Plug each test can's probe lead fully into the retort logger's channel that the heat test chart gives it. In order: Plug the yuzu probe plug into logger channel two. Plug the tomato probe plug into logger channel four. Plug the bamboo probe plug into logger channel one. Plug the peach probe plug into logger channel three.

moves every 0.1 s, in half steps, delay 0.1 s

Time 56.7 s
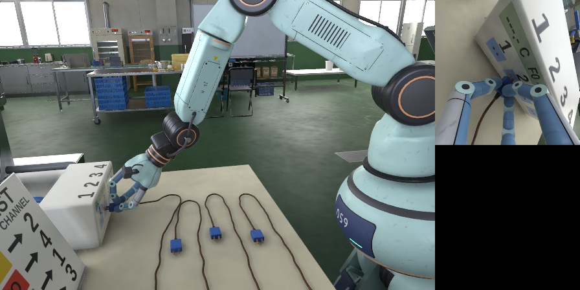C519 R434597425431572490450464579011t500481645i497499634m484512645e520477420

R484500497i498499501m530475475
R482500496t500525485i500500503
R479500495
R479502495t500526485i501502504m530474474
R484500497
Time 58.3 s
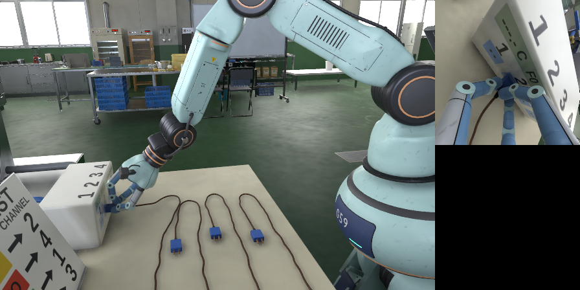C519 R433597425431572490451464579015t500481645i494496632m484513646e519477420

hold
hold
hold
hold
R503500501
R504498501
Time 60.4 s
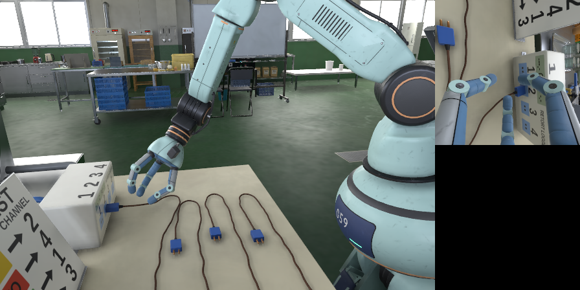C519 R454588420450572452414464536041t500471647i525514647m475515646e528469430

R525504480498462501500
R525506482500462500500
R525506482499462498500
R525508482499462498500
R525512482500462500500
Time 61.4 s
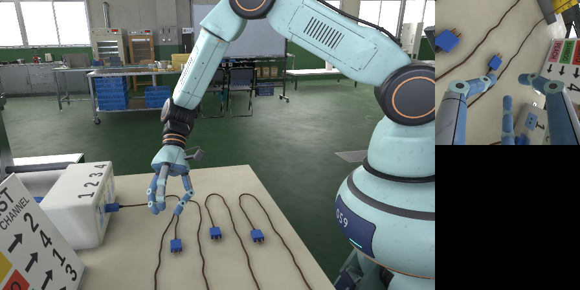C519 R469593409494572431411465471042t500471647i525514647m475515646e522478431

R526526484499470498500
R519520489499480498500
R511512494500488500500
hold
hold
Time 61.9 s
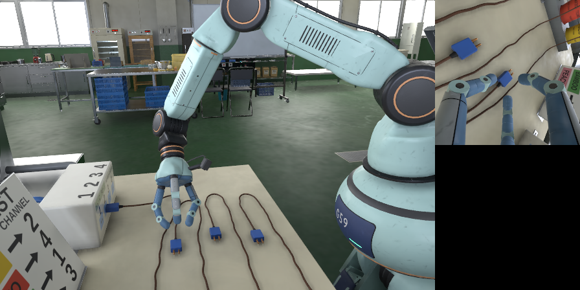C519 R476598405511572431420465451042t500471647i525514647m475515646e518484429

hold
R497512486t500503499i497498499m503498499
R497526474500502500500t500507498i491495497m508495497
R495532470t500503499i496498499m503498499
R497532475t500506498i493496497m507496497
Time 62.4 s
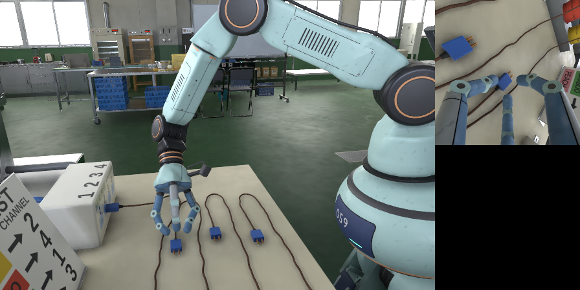C519 R475602401511572431420465451032t500475646i520512645m480512645e516485428

R500524483t500500501i501500501m499500501
R501516491t500504499i496497499m504497499
R501508496t500507498i491495497m508494497
R499506498t500509496i489494495m511493495
Ri491495496m511493495
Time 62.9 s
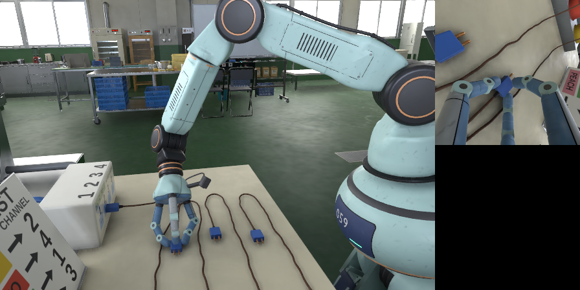C519 R475607398511572431420465451022t500479645i513508643m483511644e514489426

Rt500508497i494497497m511490494
Rm509489494
Rt500510497i496498499m510486494
R500500500i497498499
R500492500
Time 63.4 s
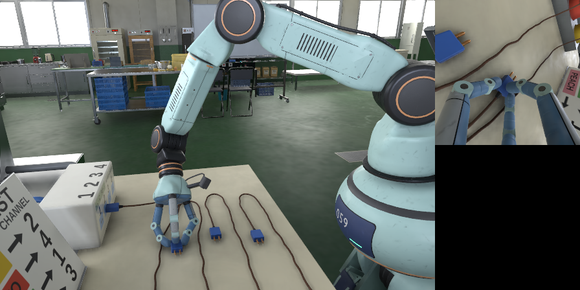C519 R475607398511572431420465451013t500480645i505503639m486513644e514489426

R500482500
R500464500t500510496i502501501m506487495
R500456500t500506498i507504504m499490498
R498470501t500505498i509505505m498491499
hold
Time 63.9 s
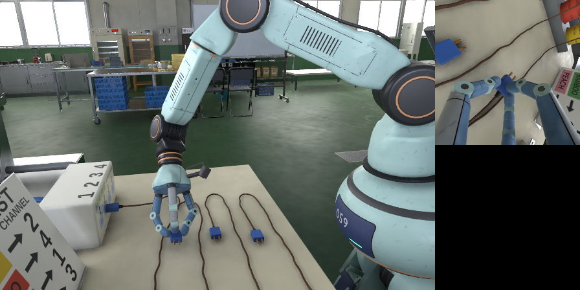C519 R475599398510572431420465451016t500479646i507504641m485511645e517484426

Ri503502501
Rt500505498m504493497
R501496502500502500500
R494484513500510500500
R484472527500518500500
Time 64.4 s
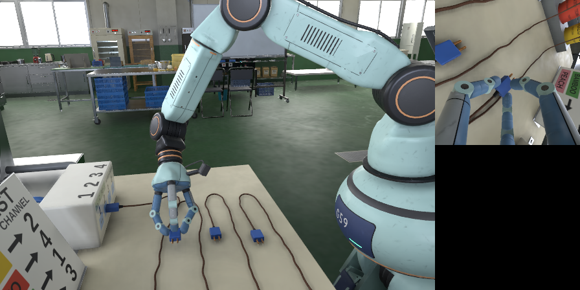C519 R475598399510572431419465452021t500479646i512507643m481510646e517483426

R476468541500526500500
R475470548500532500500
R475474548500536500500
R475478548498536501500
R477484547498536501500m505494497
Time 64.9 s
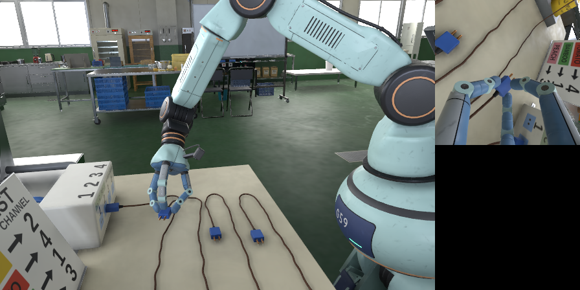C519 R468590410490572431409465477021t500479646i512507643m481510646e522477431

R478490544500536500500
R478492544500536500500
R479492542500536500500
R481496541500536500500
R479496542501536502500
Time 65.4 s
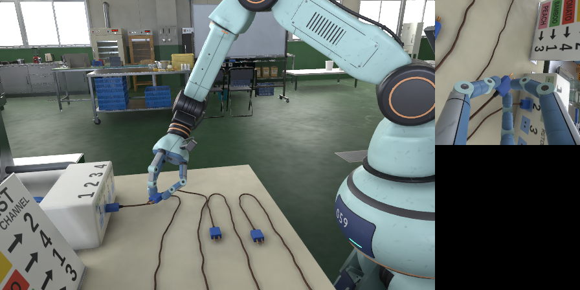C519 R461588423468571438407465509021t500479646i512507643m482510645e526473436

R479498542501536502500
R480498539500536500500
R480500539500536500500
R479500542500536500500
R477502542501534502500
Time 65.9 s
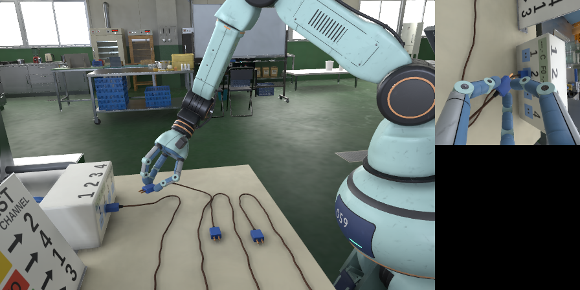C519 R455587434449571452415465539021t500479646i512507643m482510645e529471438

R475504541501534502500
R473506542500536500500t500506498i498499499m508493496
R472506544500536500500t500507497i497498498m510493495
R470512545500536500500t500509497i495497498m511491494
R465516545502536499500t500510495i495497497m511490493
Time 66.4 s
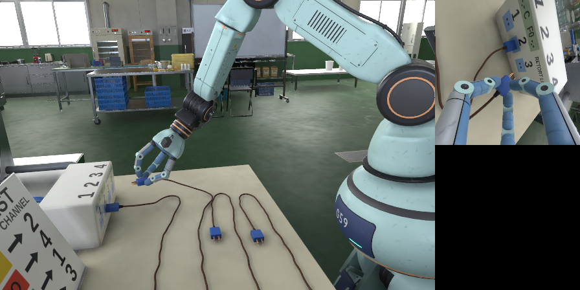C519 R448589447436571471432465565019t500479646i510506642m484511645e529472439

R464520536503530501500t500512495i495497497m511488493
R467522525501524502500i496497498m511487493
R474522516500516500500m510486493
R481518507500510500500t500512495
R488512502t500510496i502501501m506487495
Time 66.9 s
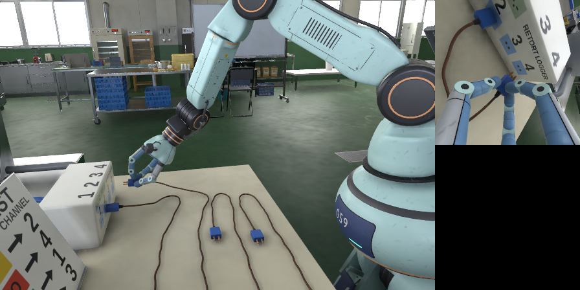C519 R439595455431571486448465578013t500479646i504502639m486512644e525477439

R492508501t500506498i507504504m501490498
Rt500505498i508505505m499491499
hold
Ri503502501
Rm504493497
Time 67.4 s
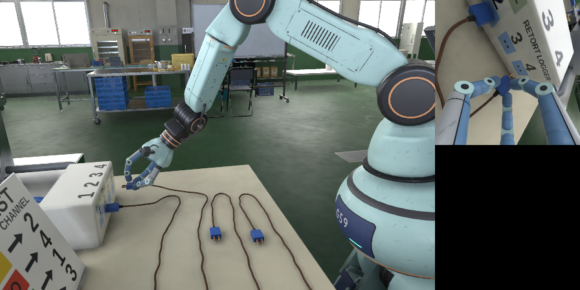C519 R438596455431571487449465579021t500478646i511506644m482510646e523479439

R497500499
R484502497503498501500
R472504493
R472502493
R478500497t500505498m506494497
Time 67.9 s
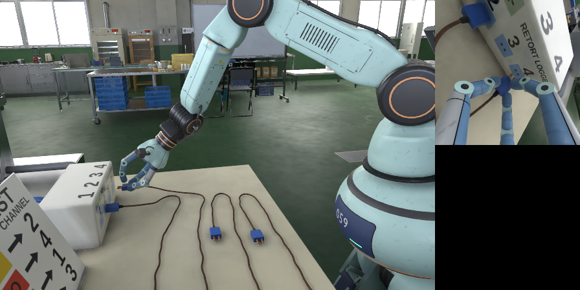C519 R434597455431571487449464578021t500479646i512507643m481510646e522481438

R482500498
R484500497
R490500497
Rt500506497i498499499m507493496
R496500499t500508497i497498498m509492495
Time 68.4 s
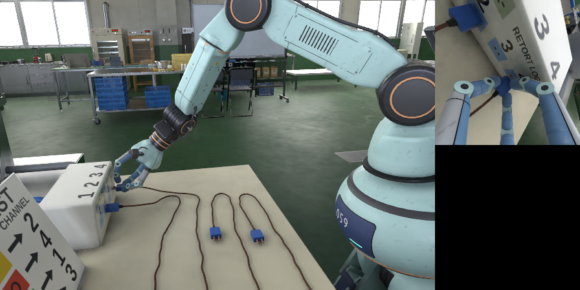C519 R430597454431571487449464578021t500478646i512507643m482510645e521483437

Rt500509496i495497497m511492494
Rt500513494i492495495m515489491
R494500500t500522489i484491489m525484483
R491500499t500526486i481490486m529481478
R489500498i486492489m529479477
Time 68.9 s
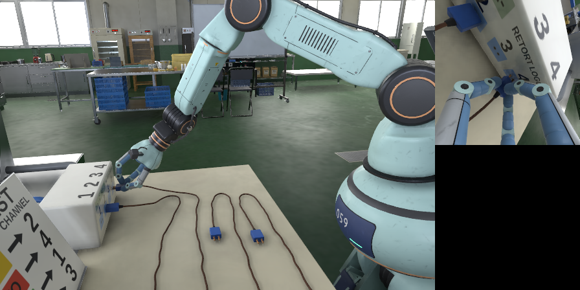C519 R430597454431571487449464578010t500481645i499499635m485512644e521483437

R486500497t500524487i494496497m528476477
R484500497i496498499
R482500496t500525486i498499500m529476476
R481500494
R479502495
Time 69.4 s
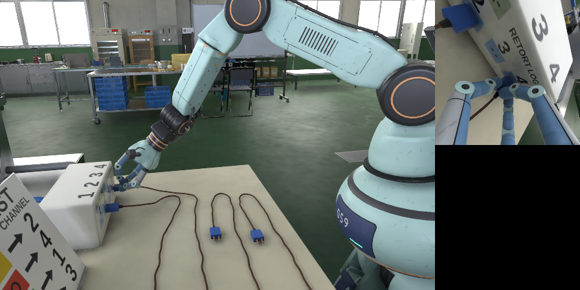C519 R428597454431571487449464578014t500481645i495497632m484511644e520484437

R484500497i499500501
Ri496498498m530481478
R494498500
R503498501
R503498501
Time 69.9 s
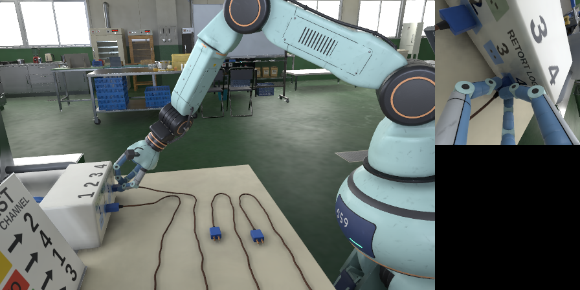C519 R428597454431571487449464578014t500481645i495497632m484512644e520484437

Ri495497496
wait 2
Rt500513494i497498498m516488491
Rt500501500i499500500m501500500
Rt500498500i502501501m498501500
hold
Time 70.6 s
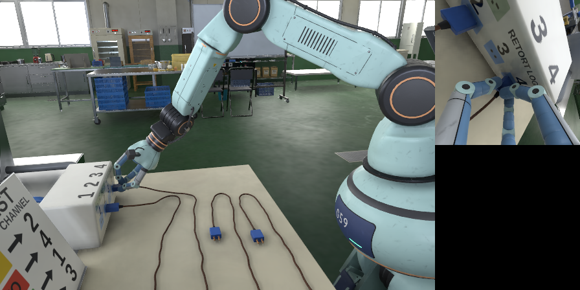C519 R428597454431571487449464578015t500480646i495497633m483513646e520484437

R503498501
R507498502i501500500m501500500
R514498503t500500499i501501500m499500500
R520496503502498499500t500498499i502502500m498501500
R532484501502494499500
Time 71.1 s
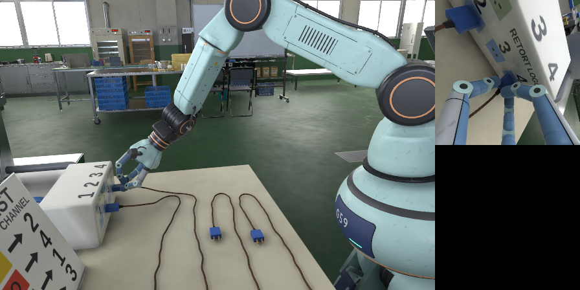C519 R430596454430571487449464578016t500478645i497499633m482514645e521483437

R544470497500486500500t500499500i509505504m499500500
R557468488499474498500t500499501i516508509m499499501
R565474480499466498500t500495501i521511510m495500501
R563480475499462498500t500495501i518510508
R558488472499460498500t500496501i512507505
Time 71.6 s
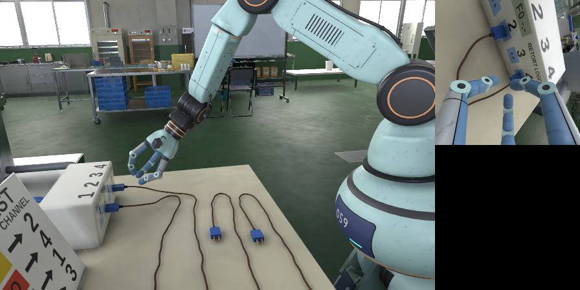C519 R444589451435571474434463565030t500474646i515508642m478514646e527474439

R554494472499460498500i507504503
R551496471499460498500
R548498470499460498500i502501501m499500500
R545500471499460498500
R542500470499460498500i501501500
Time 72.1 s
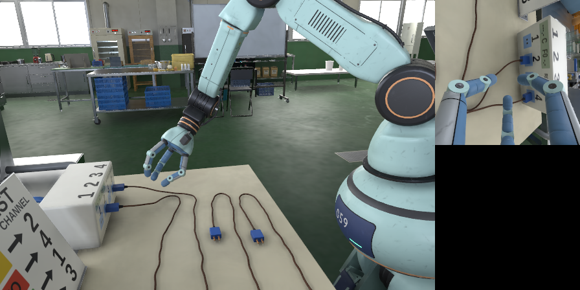C519 R459587442449572453415464537040t500471646i524514646m476514646e531471442

R544502469499460498500
R544504469499460498500
R542506470499460498500
R542508470499460498500
R544510469499460498500
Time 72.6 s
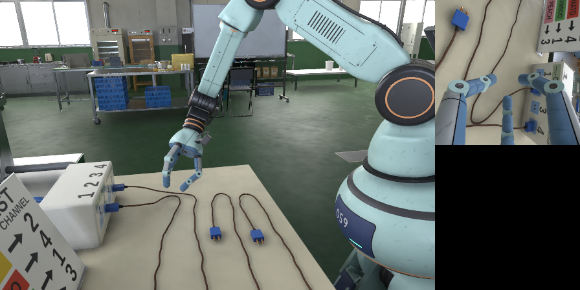C519 R471588433470572437407464504041t500471646i525515646m475514646e531472442

R545510471500462500500
R545512471500462500500
R546516468499462498500
R550520467499460498500
R553524466499460498500
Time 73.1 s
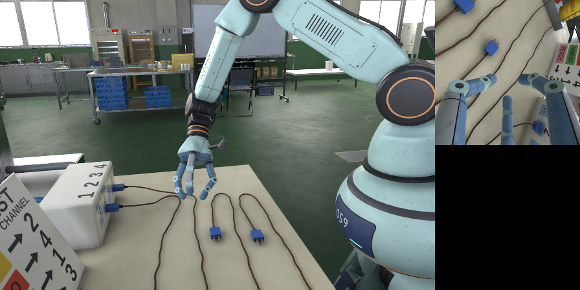C519 R484592424495572431411465470041t500471646i525515646m475514646e528474441

R554528467499464498500
R548526470502470499500
R539522477502478499500
R521514488499488498500
hold
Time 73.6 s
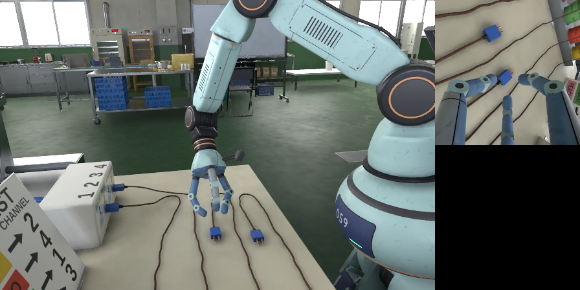C519 R497598417514572432423465447041t500471646i525515646m475514646e525476437

R500500500500498500500
hold
R499502496500502500500
R497512486500506500500t500504499i495497499m505497499
R497524475500508500500t500502500i499499500m502499500
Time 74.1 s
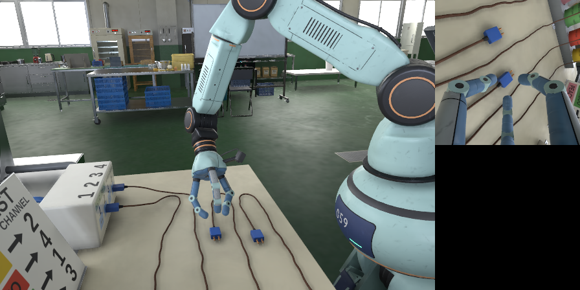C519 R497599416514572432423465447041t500471646i525515646m475514646e524477437

R498530471500508500500t500505499i494496498m506497498
R499530473500508500500t500501501i499499501m501500501
R499524481t500503499i496497499m504498499
R501514491t500503501i498499501m501499501
R501508496t500502499i497499499m502498499
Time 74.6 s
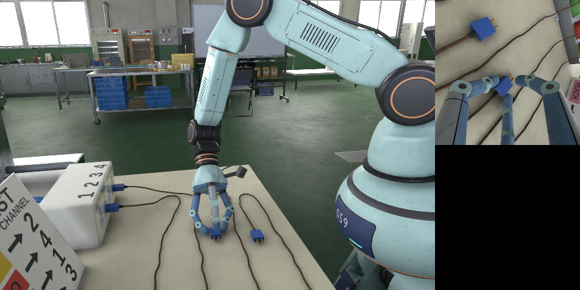C519 R497606410511572431420465452030t500476646i520511646m480512646e521481435

R499506498t500506498i492496497m507495497
Rt500509496i487493493m514492493
Rt500511496i486492493m515490492
Rt500511496m514489493
Rt500511496m511487494
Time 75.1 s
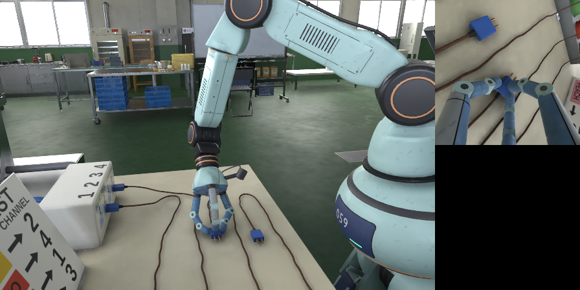C519 R497607409511572431419466452015t500480645i506504640m486513644e521482435

R500500500i498499500m509485494
R500492500
R500480500t500509497i502501502m506485495
R500464500t500507497i505503503m503487496
R500456500t500508497i504502502m503487496
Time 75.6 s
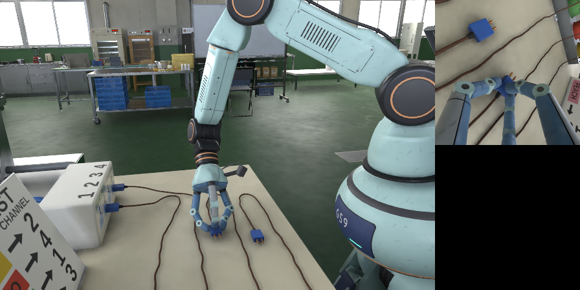C519 R497604409510572431420465452013t500480646i505503640m486512645e521480435

R500472500t500506498i507504503m500491498
R500492500
R500498500500500500500
Rt500506498i501501501
R498498501500502500500
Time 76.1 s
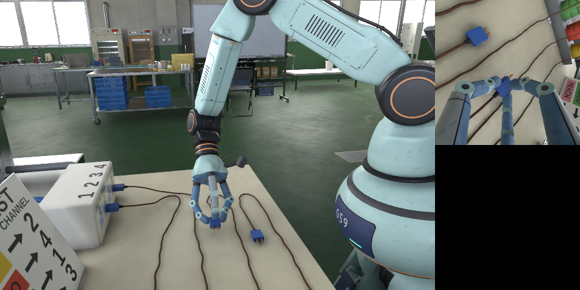C519 R497599409510572431420465452021t500479646i512507643m481510646e524475434

R489488500500508500500
R479476501500518500500
R469470503500528500500
R465470502500532500500
R463474503500534500500t500505498m506494497
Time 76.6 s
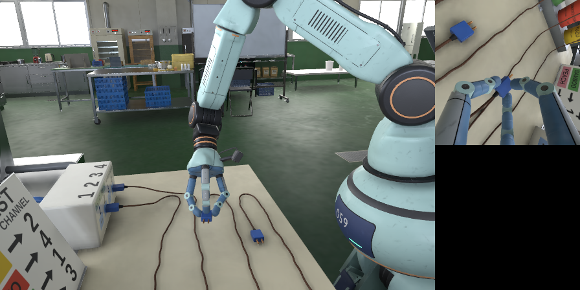C519 R491593410499572431413465465021t500479646i512507644m481510646e527472433

R461480504500536500500
R463484503498536501500
R464486500498534501500
R465490502500536500500
R463494503500536500500
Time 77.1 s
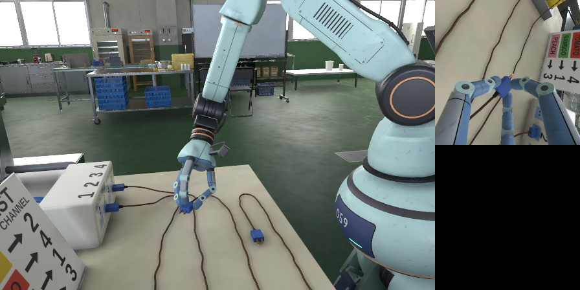C519 R480589410477572434406466495021t500479646i512507644m482511646e530467432

R462494501500536500500t500506497i499499499m506493496
R464496500500536500500
R466498500500536500500t500507497i497498499m508492496
R464500500500536500500t500506498i500499500m505493497
R464500500500534500500t500507497i498499499m507492496
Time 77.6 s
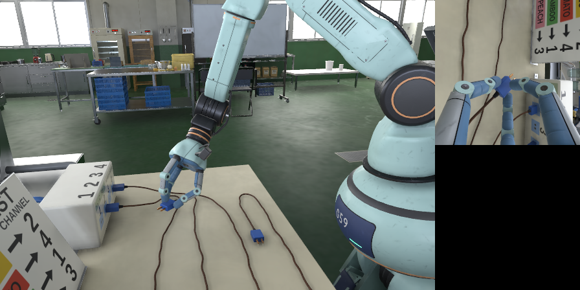C519 R470588411457572446410467527019t500479646i510506643m482511645e531464428

R464500500501534502500t500509496i497498498m509490495
R462502501501536502500t500510495i496498497m511489494
R462504501500536500500t500511495i495497497m512488493
R460506500500536500500t500512495i495497497m513487492
R459508498500536500500
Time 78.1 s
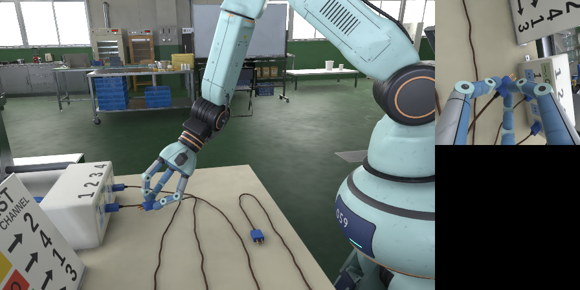C519 R459588412441572463424467555015t500480645i506503640m484511645e530464423

R457512499500536500500i498499499
R457518499501534502500m511485492
R461520497501530502500
R469520496500524500500
R478518497500516500500
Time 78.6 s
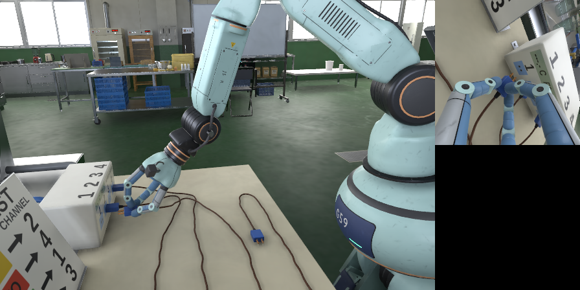C519 R448593412433572482444467576012t500480646i503502638m485512645e526468416

R484516497500510500500t500510496i503502502m508486494
R489512498t500506497i507504504m503490497
R491508499t500505498i509505505m501491498
hold
Ri503502502
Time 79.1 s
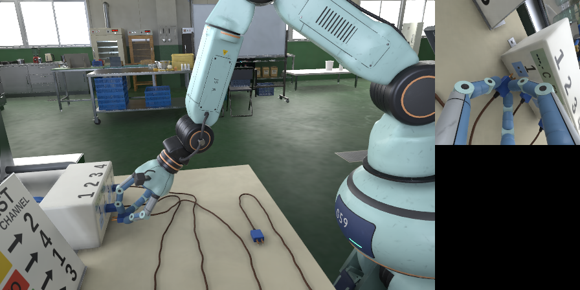C519 R444596412432572486448467579019t500479646i510506642m482511646e523472414

Rm504493497
hold
R498500501501500502500
R487502498503498501500
R475502496504498501500
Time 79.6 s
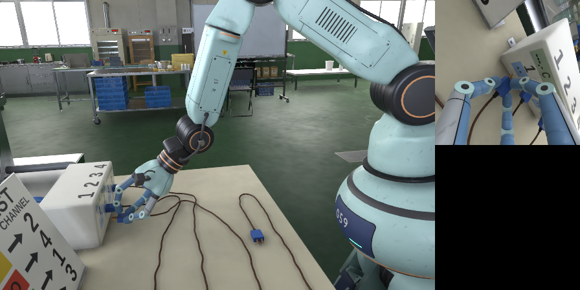C519 R444596412432572486449466579021t500479646i512507644m481510646e522472414

R475502496
R480500497
R482500496
R484500497t500505498m506493497
R490500497
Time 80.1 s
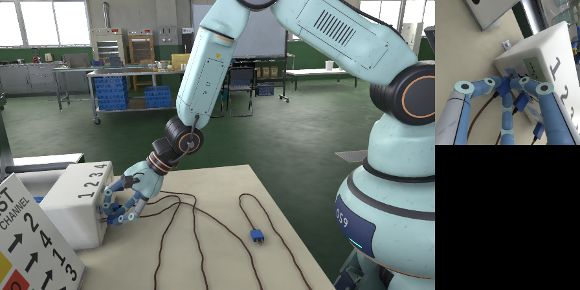C519 R438597411432572487448465578021t500479646i512507644m481510646e521474413

Ri499499499m507493497
Rt500507497i497498498m509492496
Rt500509497i496497498m510492495
Rt500513495i492495496m515489492
R496500499t500520490i484491489m524484484
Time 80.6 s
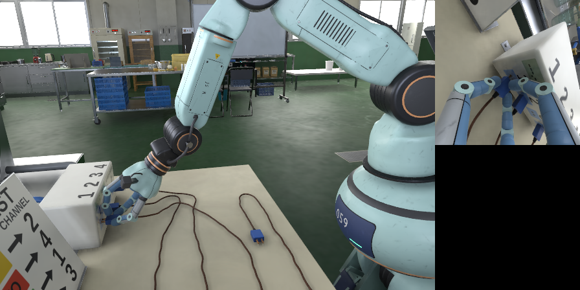C519 R437597411432572487448465578018t500479646i509505642m482510646e520475413

R491500499t500525485i480489483m530479476
R489500498i485492488
R486502497t500526486i492496495m530476475
R484502497i497498501
R482500496m531475475
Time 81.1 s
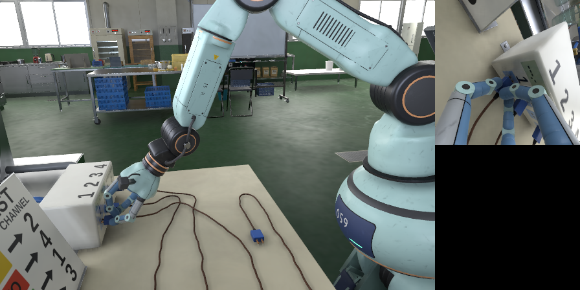C519 R436597411432572487448465578014t500482645i495497632m484512645e520475413

R481500494t500526485i499500501m531475474
R479502495
R482500498
R485498499i495497498m532480476
R494498500
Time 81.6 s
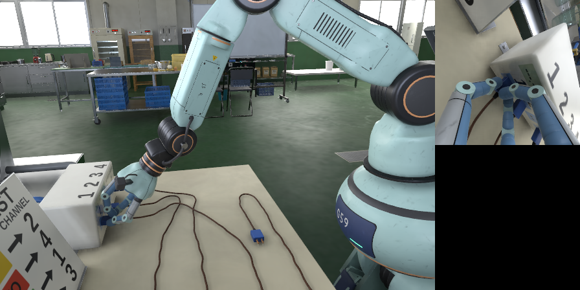C519 R435597411433573487448466578014t500481645i494496632m483511645e520476413

R503498501
R503500501
Ri494496495
R501498502
hold
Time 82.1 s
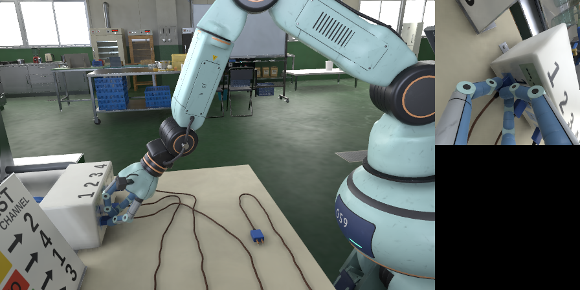C519 R435597411432572487448465578013t500482645i495497633m484512646e520476413

Rt500519490i495497497m525483484
Rt500507497i498499499m509494496
Rt500499500i501500500m499500500
Rt500497500i503502501m498501500
hold
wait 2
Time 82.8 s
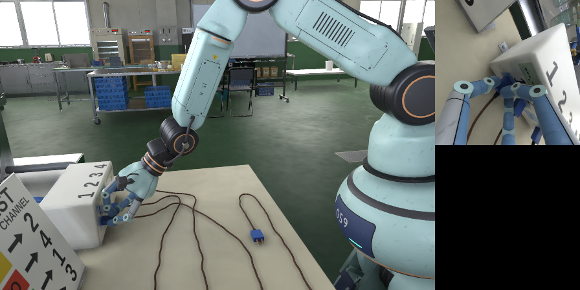C519 R435597411432572487448465578016t500478646i497499634m482514646e520475413

R500500500
Rt500501499
hold
R502500499
R504500501
R507498502t500499500i501500500m499501500
R511498502
R518494504500498500500t500497500i508504503m497501500
R532482505500494500500t500498501i515509508m498499500
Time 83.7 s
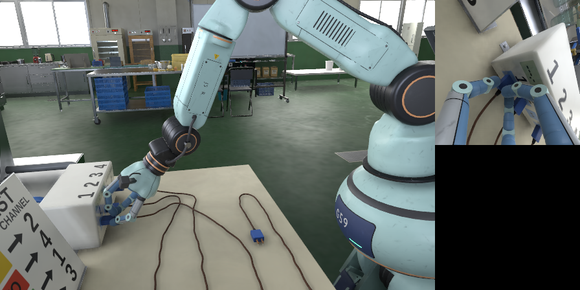C519 R437597411432572487448465578016t500478645i498499634m481514646e520475413

R549472506500488500500t500498501i518510510m498499500
R566470506500476500500i516509508
R575472507500466500500t500496500i513508505m496501500
R577480508500462500500t500496500i509505503
R574488505499462498500i506504502
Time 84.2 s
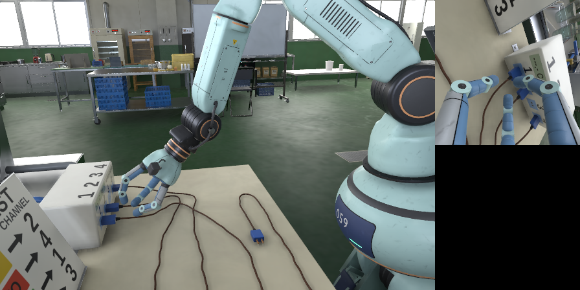C519 R451590412435572476436464568032t500474646i519511644m478514646e528466418

R570492504499462498500
R565496504499462498500
R563498503499462498500
R561500503500460500500
R561502503500460500500
